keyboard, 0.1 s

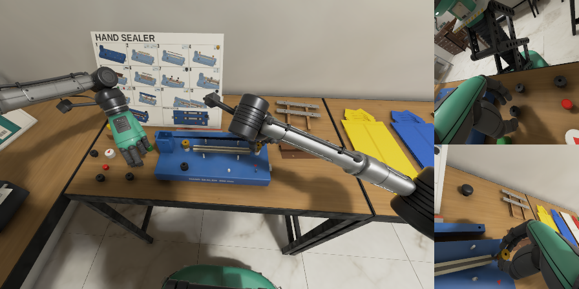R 108 411 320, 1 100 2, 65 -2 76, 16, tips 13 31 125, 24 61 125, 6 64 125, -10 43 55, -22 42 51. L -253 455 312, 0 100 0, -49 0 87, 33, tips 16 -22 125, 24 -71 125, 7 -70 125, -10 -40 66, -21 -39 60. Base. Head 4 43. Camera 495, -1 79 62, 100 1 0

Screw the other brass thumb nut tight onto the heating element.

R> e5 z2 middle 0 1 -1
